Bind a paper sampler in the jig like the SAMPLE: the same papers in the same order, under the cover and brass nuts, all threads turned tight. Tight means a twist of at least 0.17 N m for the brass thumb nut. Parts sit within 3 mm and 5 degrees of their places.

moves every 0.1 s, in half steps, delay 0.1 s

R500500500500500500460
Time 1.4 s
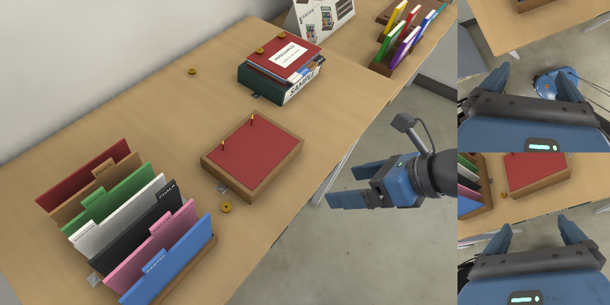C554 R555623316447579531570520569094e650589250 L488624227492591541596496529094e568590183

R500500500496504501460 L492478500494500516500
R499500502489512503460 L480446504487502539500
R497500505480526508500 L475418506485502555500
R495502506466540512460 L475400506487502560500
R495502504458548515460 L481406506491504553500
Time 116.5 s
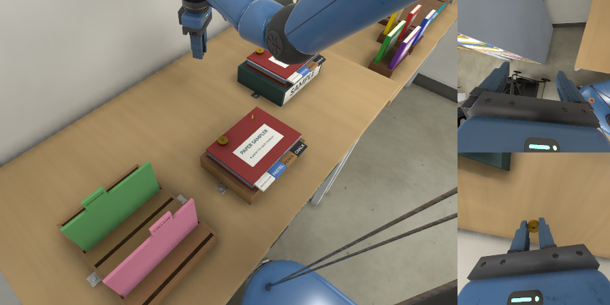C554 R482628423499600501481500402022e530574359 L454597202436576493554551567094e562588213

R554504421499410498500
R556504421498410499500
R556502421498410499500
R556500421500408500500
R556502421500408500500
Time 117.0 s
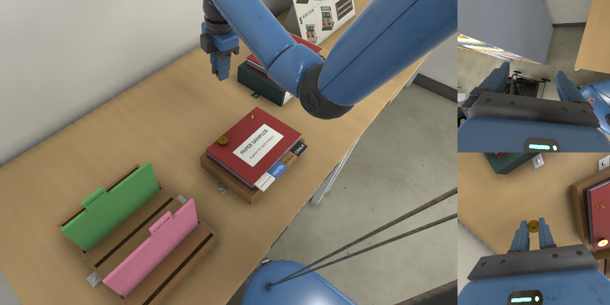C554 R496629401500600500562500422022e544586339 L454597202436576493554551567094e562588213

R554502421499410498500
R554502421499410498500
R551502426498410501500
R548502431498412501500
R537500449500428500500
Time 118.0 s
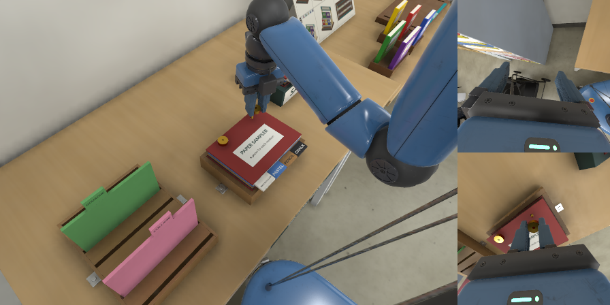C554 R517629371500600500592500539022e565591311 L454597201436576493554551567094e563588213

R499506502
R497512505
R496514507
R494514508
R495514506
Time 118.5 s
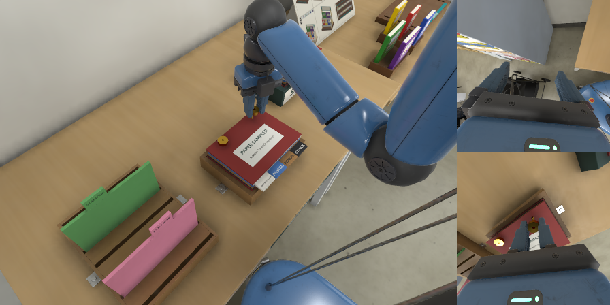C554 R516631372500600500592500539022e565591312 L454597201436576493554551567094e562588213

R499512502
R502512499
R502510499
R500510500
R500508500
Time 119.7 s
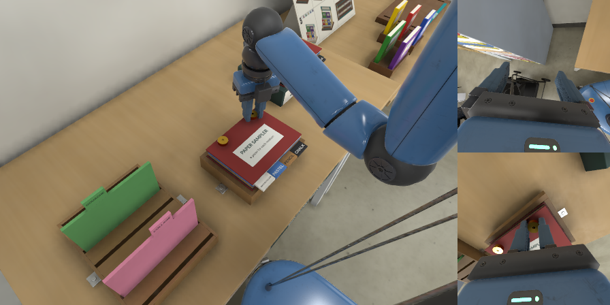C554 R516636373500600500595500531022e565591312 L454597201436576493554551567094e563588213

R500502500500598500500
R500502500500606500500
R500502500500606500500
R500502500500606500500
R500502500500606500500
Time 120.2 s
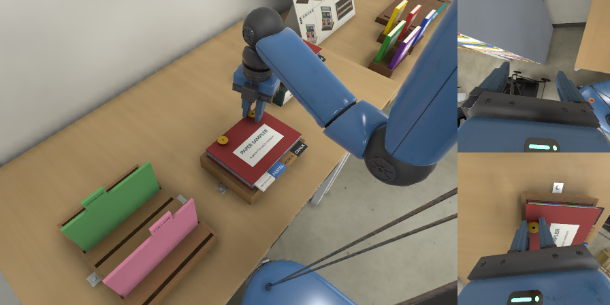C554 R516636373500600500584500446022e565591312 L454597201436576493554551567094e563588213

R500502500500606500500
R500502500500606500500
R500502500499606498500
R500502500499608498500
R500502500500608500500
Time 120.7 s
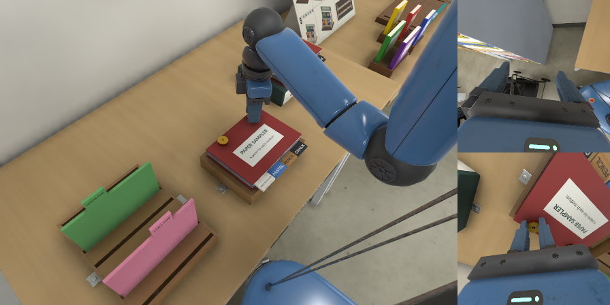C554 R516636373500600500499500400022e565591312 L454597201436576493554551567094e562588213

R500502500500606500500
R500502500500606500500
R500502500500606500500
R500502500500606500500
R500502500500606500500
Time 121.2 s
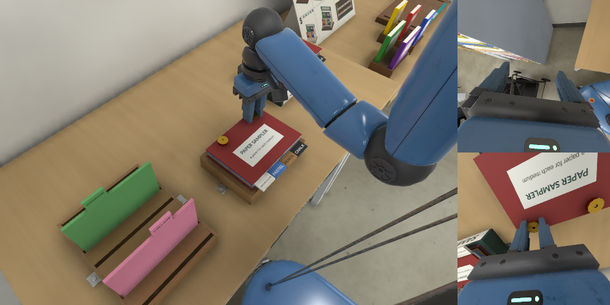C554 R516636373500600500415500448022e565591312 L454597201436576493554551567094e562588213

R500502500500608500500
R500502500500608500500
R500502500500606500500
R500500500500606500500
R500500500500606500500
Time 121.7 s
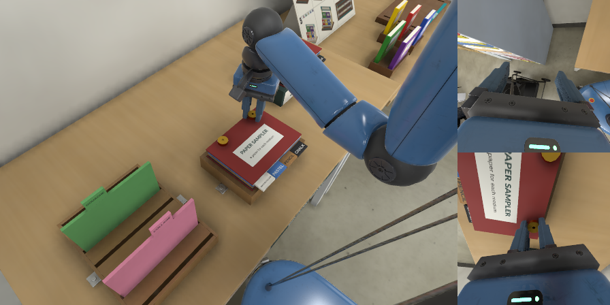C554 R516636373500600500410500544022e565591312 L454597201436576493554551567094e562588213

R500500500500606500500
R500500500500606500500
R500500500500606500500
R500500500500606500500
R500500500500602500500
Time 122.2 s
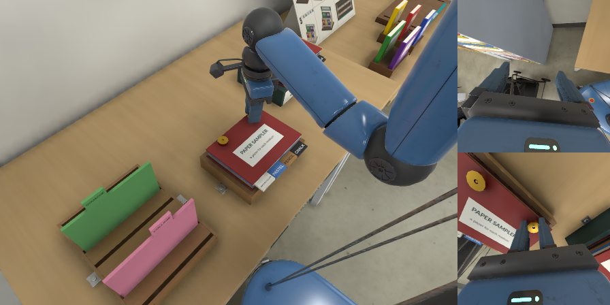C554 R516636373500600500490500599022e565591312 L454597201436576493554551567094e562588213

R500500500500586500500
R500500500500566500500
R500500500500538500500
hold
hold
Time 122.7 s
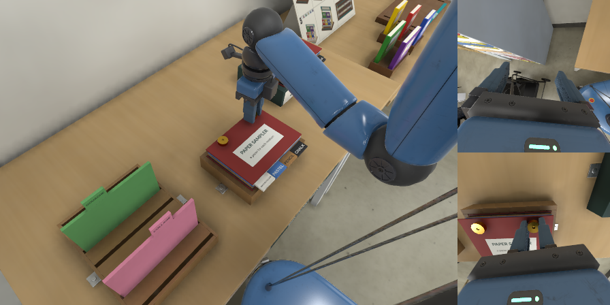C554 R516636373500600500557500582022e565591312 L454597201436576493554551567094e562588213

R500500500498500501513
hold
R500500500500500500500
hold
hold
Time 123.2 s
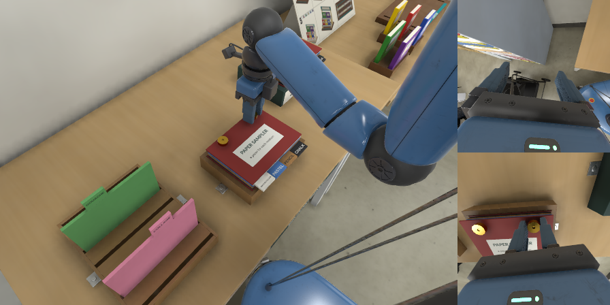C554 R516636373500600500557500582035e565591312 L454597201436576493554551567094e562588213

R500500500
R500500500500496500500
R500500500500472500500
R500500500500444500500
R500500500500418500500
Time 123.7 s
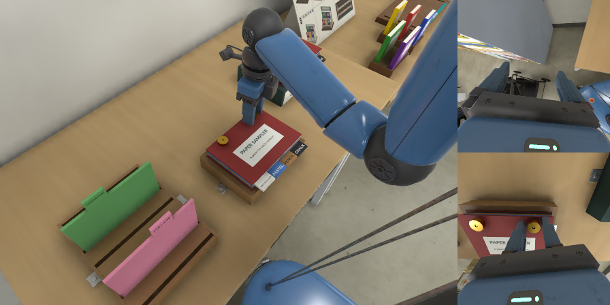C554 R516636373500600500544500590035e565591312 L454597201436576493554551567094e562588213

R500500500500400500500
R500498500500394500500
R500498500500392500500
R500500500500390500500
R500500500498392501500
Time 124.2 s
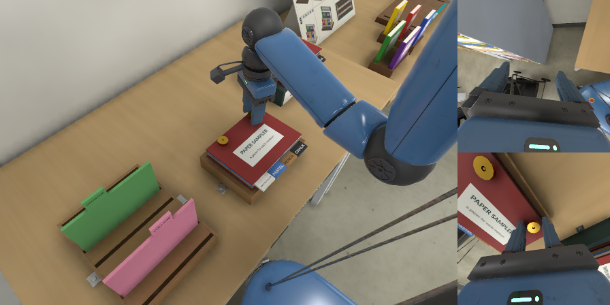C554 R516636373500600500452500587035e565591312 L454597201436576493554551567094e562588213

R500500500498392501500
R500500500501392502500
R502500499501392502500
R502498499500392500500
R500498500500392500500
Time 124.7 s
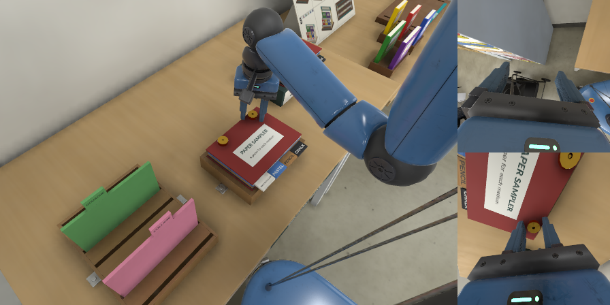C554 R516636373500600499400500503035e565591312 L454597201436576493554551567094e562588213

R498500501500390500500
R500500500500390500500
R500500500500392500500
R500500500500392500500
R500500500500392500500
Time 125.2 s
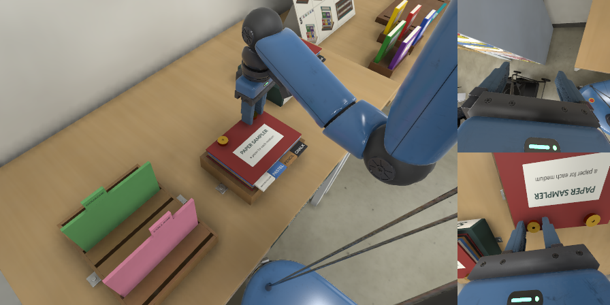C554 R516636373500600499447500415035e565591312 L454597201436576493554551567094e562588213

R500500500500392500500
R500500500501390502500
R500498500501390502500
R502498499500392500500
R500500500500392500500
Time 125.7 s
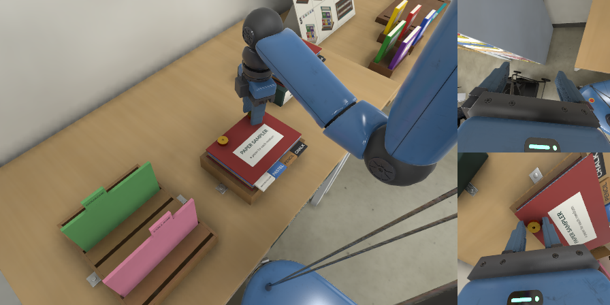C554 R516636373500600500547500412035e565591312 L454597201436576493554551567094e562588213

R500500500500392500500
R500500500500392500500
R500500500500394500500
R500500500500410500500
R500500500501430502500
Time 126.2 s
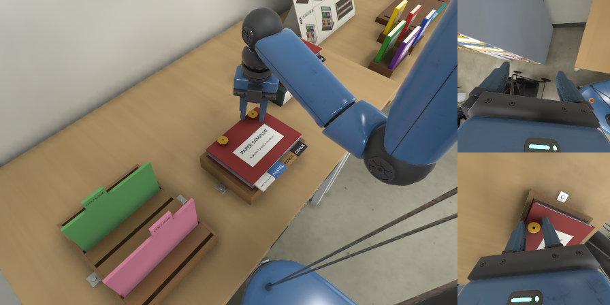C554 R516636373500600499600500493035e565591312 L454597201436576493554551567094e562588213

R500498500501462502500
R500498500500488500500
hold
R500500500500500500465
hold
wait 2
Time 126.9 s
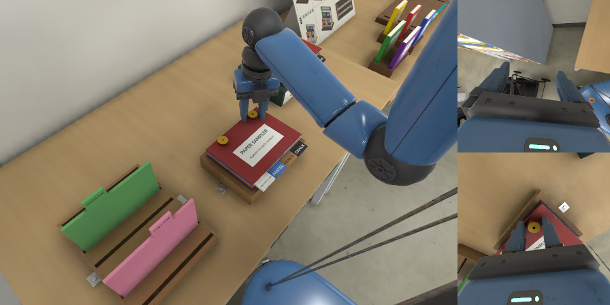C554 R515636373500600500598500518035e565591312 L454597201436576493554551567094e562588213

hold
hold
hold
hold
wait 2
R500500500500506500500
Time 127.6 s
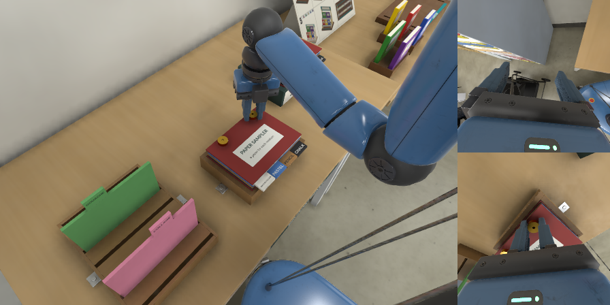C554 R516636373500600500598500518022e565591312 L454597201436576493554551567094e562588213

R500500500500528500500
R500500500500554500500
R500500500500582500500
R500500500500600500500
R500500500499606498500
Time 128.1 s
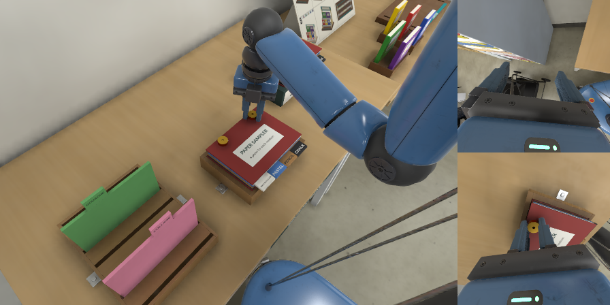C554 R516636373500600500595500468022e565591312 L454597201436576493554551567094e562588213

R500500500499608498500
R500500500500610500500
R500500500500610500500
R500500500499608498500
R500500500499608498500
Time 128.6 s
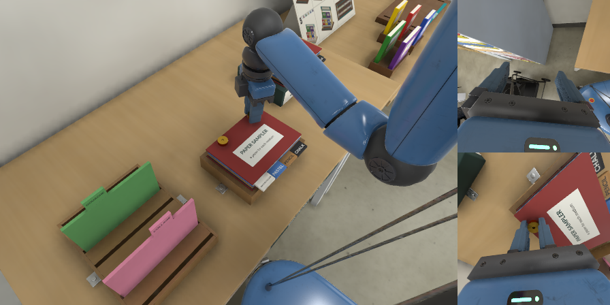C554 R516636373500600500521500402022e565591312 L454597201436576493554551567094e562588213

R500500500500608500500
R500500500500610500500
R500500500500610500500
R500500500500608500500
R500500500500608500500
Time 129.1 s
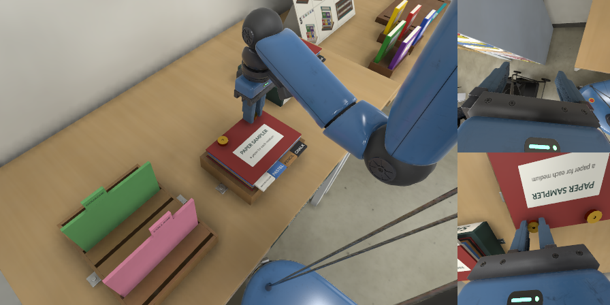C554 R516636373500600500426500433022e565591312 L454597201436576493554551567094e562588213

R500500500500608500500
R500500500500608500500
R500500500500608500500
R500500500500610500500
R500500500500610500500
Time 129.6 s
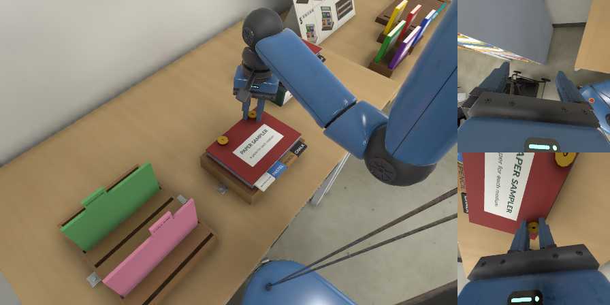C554 R516636373500600500404500529022e565591312 L454597201436576493554551567094e562588213

R500500500500608500500
R500500500500608500500
R500500500500610500500
R500498500498610501500
R500498500498608501500
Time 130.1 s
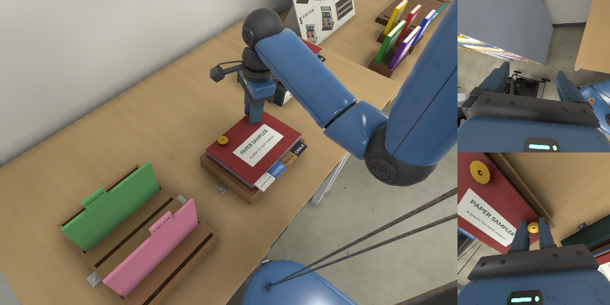C554 R515636373500600500478500597022e565591312 L454597201436576493554551567094e562588213

R500498500499604498500
R500498500499590498500
R500498500500570500500
R500498500500540500500
hold
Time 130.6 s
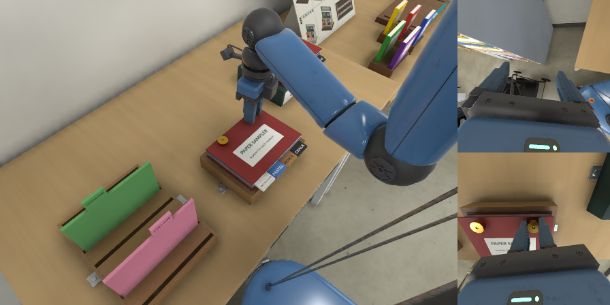C554 R515636373500600500556500583022e565591312 L454597202436576493554551567094e562588213

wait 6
R500496500500500500513
hold
hold
hold
hold
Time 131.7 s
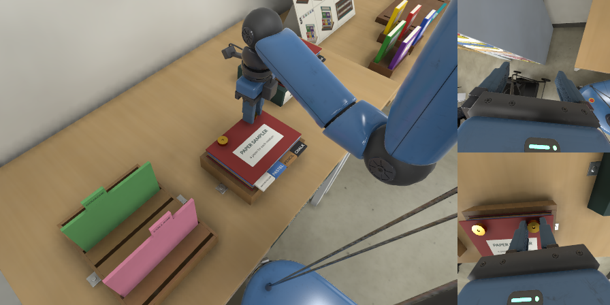C554 R515636373500600500557500582033e565591312 L454597202436576493554551567094e562588213

hold
R502502499500484500500
R502500499500458500500
R500500500500432500500
R500500500500408500500
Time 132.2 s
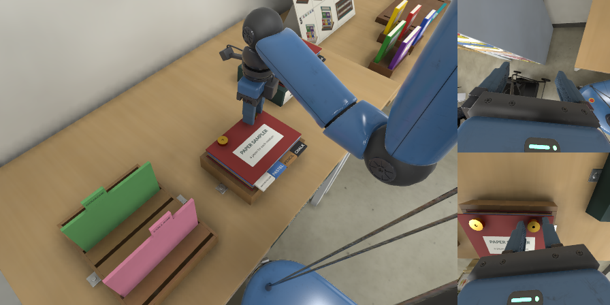C554 R516636373500600500544500590035e565591312 L454597201436576493554551567094e562588213

R500500500500396500500
R500500500500392500500
R500500500500392500500
R500498500498392501500
R500498500498392501500
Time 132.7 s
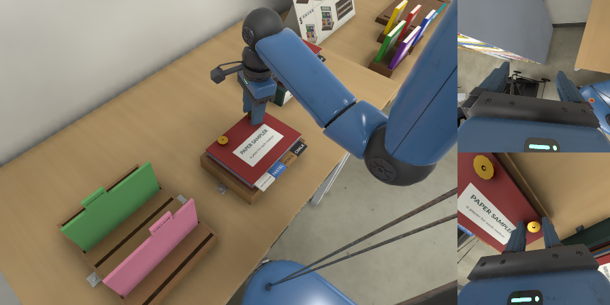C554 R516636373500600500452500588035e565591312 L454597201436576493554551567094e562588213

R500500500500390500500
R500500500500390500500
R500500500500392500500
R500500500501392502500
R502500499501392502500
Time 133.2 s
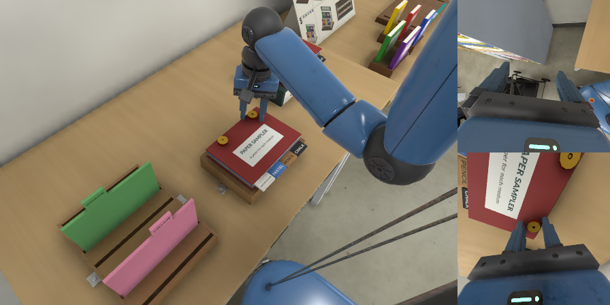C554 R515636373500600500400500502035e565591312 L454597201436576493554551567094e562588213

R500498500500392500500
R500498500500392500500
R500500500500392500500
R500500500500392500500
R500500500500390500500
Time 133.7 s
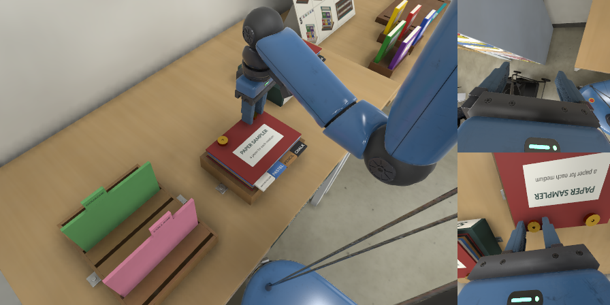C554 R516636373500600500447499415035e565591312 L454597201436576493554551567094e562588213

R500500500500390500500
R500500500500392500500
R500500500500392500500
R500500500500392500500
R500498500501392502500
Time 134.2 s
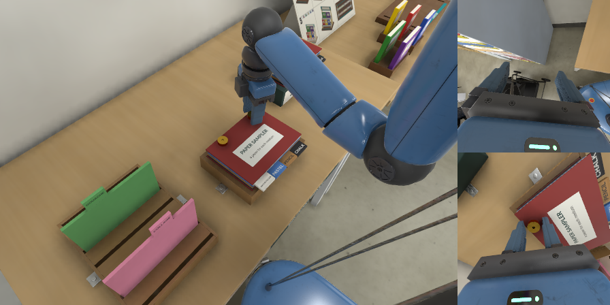C554 R516636373500600499547499412035e565591312 L454597201436576493554551567094e562588213

R500498500501390502500
R500500500500390500500
R500500500500402500500
R500500500500420500500
R502500499500446500500
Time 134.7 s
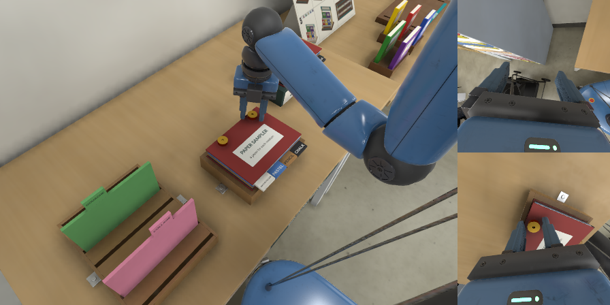C554 R515636373500600499600500493035e565591312 L454597201436576493554551567094e562588213

R500500500500476500500
R500498500
hold
R500500500500500500465
hold
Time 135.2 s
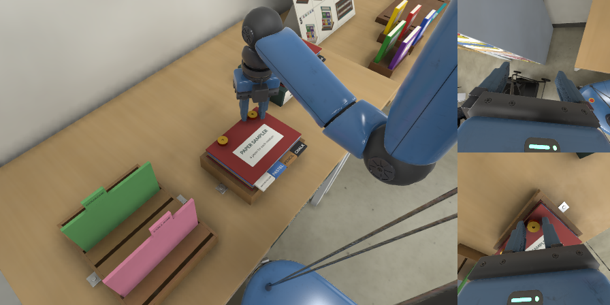C554 R516636373500600500598500518035e565591312 L454597201436576493554551567094e562588213

hold
hold
hold
hold
R500500500500516500500
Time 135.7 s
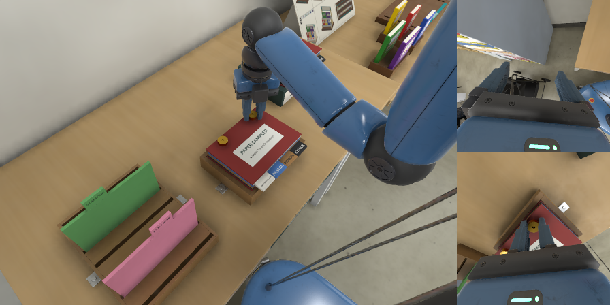C554 R515636373500600499598500518022e565591312 L454597201436576493554551567094e562588213

R500500500500542500500
R500498500500570500500
R500498500500592500500
R500498500500604500500
R500498500500608500500
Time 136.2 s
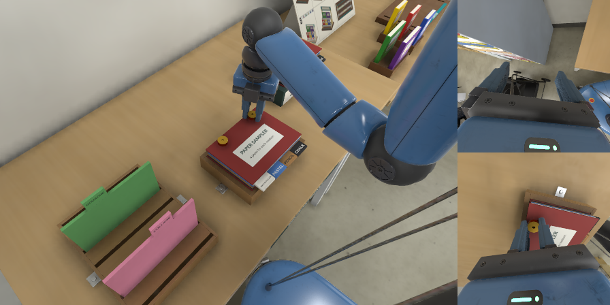C554 R515636373500600499591500459022e565591312 L454597202436576493554551567094e562588213

R502498499500608500500
R502498499499610498500
R500498500499610498500
R500498500499608498500
R500498500500608500500
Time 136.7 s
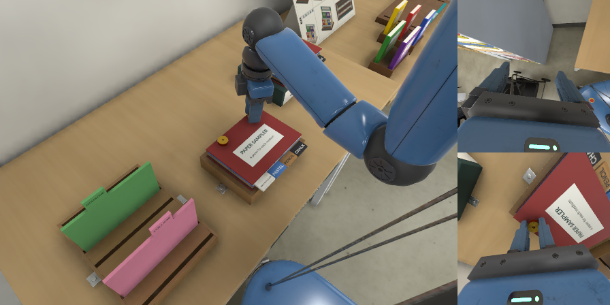C554 R516636373500600500511500401022e565591312 L454597202436576493554551567094e562588213

R500498500500608500500
R500498500500610500500
R500498500500610500500
R500498500499608498500
R500498500499608498500
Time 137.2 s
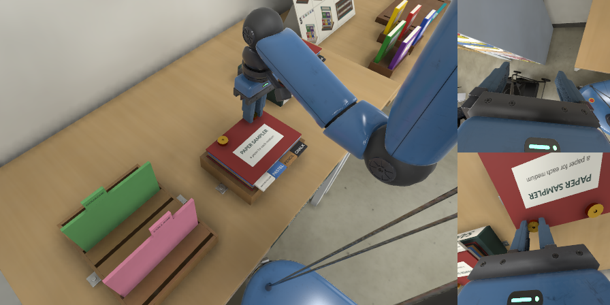C554 R516636373500600500420500441022e565591312 L454597201436576493554551567094e562588213

R500498500500608500500
R500498500500608500500
R500498500500608500500
R500498500500610500500
R500498500500610500500
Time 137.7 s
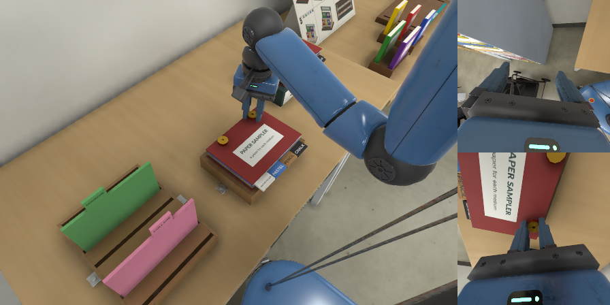C554 R516636373500600500408500539022e565591312 L454597201436576493554551567094e562588213

R500498500499608498500
R500498500499608498500
R500498500500608500500
R500498500500608500500
R500498500499610498500
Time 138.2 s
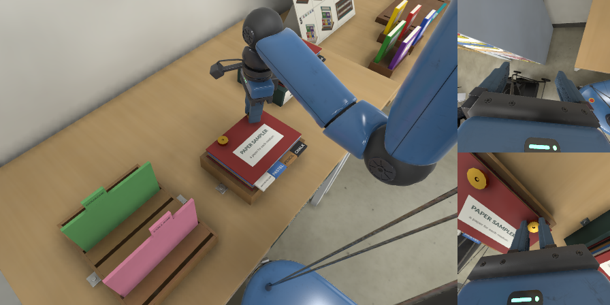C554 R516636373500600500487500599022e565591312 L454597202436576493554551567094e562588213

R500498500499600498500
R500498500500580500500
R500498500500554500500
R500498500500524500500
R500498500500506500500
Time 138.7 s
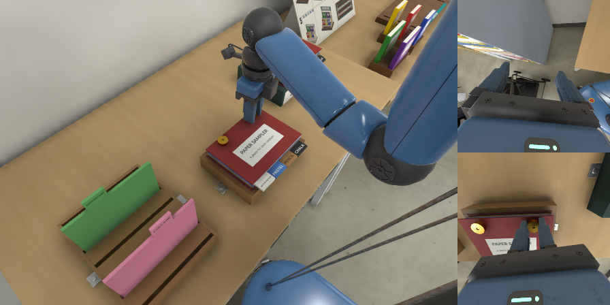C554 R516636373500600500557500582022e565591312 L454597202436576493554551567094e562588213

hold
hold
R500498500500500500513
hold
hold
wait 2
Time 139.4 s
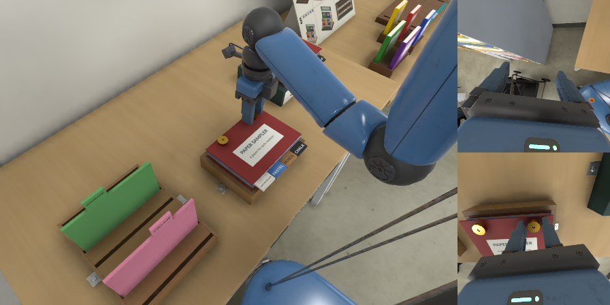C554 R515636373500600500558500582035e565591312 L454597201436576493554551567094e562588213

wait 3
R500500500500484500500
R500500500500458500500
R500500500500432500500
R500500500500408500500
R500498500501396502500
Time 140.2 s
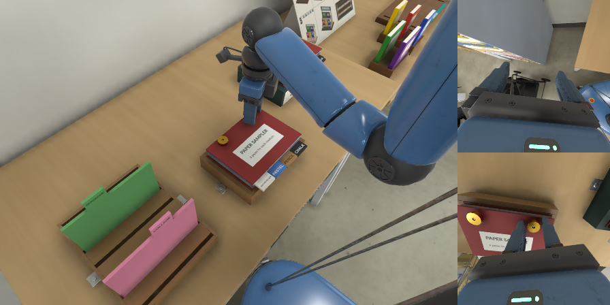C554 R516636373500600500531500595035e565591312 L454597201436576493554551567094e562588213

R500498500501392502500
R500500500500392500500
R500500500500392500500
R500500500500390500500
R500500500500390500500
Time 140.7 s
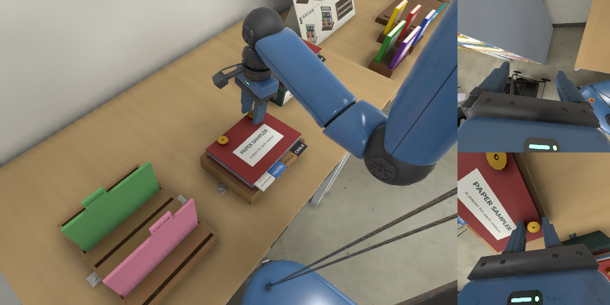C554 R515636373500600500435500576035e565591312 L454597201436576493554551567094e562588213

R500500500500392500500
R500498500500392500500
R500498500500392500500
R500500500500392500500
R500500500500392500500
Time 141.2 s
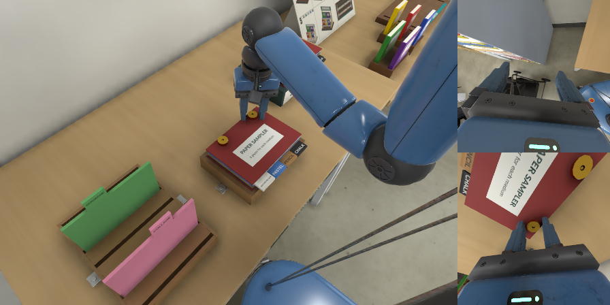C554 R515636373500600500402500482035e565591312 L454597201436576493554551567094e562588213

R500500500500390500500
R500500500501390502500
R500500500501392502500
R502498499500392500500
R502498499502392499500
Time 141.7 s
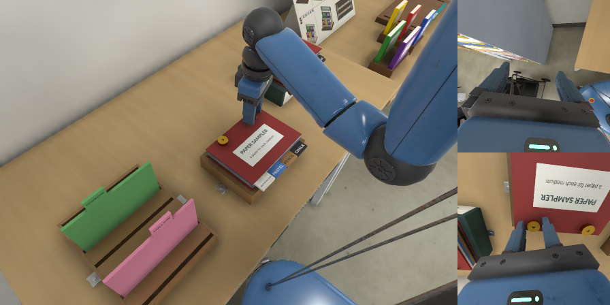C554 R515636373499600500466499406035e565591312 L454597201436576493554551567094e562588213

R500500500502392499500
R500500500500392500500
R500500500500392500500
R500500500500392500500
R500500500500390500500
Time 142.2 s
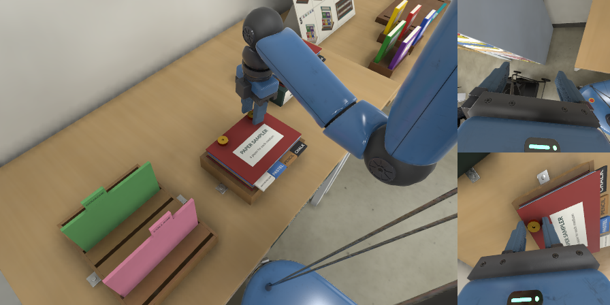C554 R515636373500600500564500423035e565591312 L454597201436576493554551567094e562588213

R500500500500390500500
R500500500500402500500
R500498500500420500500
R500498500500446500500
R500500500500476500500
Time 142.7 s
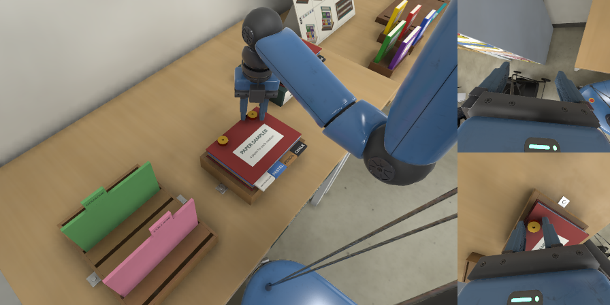C554 R515636373500600499600500507035e565591312 L454597201436576493554551567094e562588213

hold
hold
R500498500501500502465
hold
R500500500
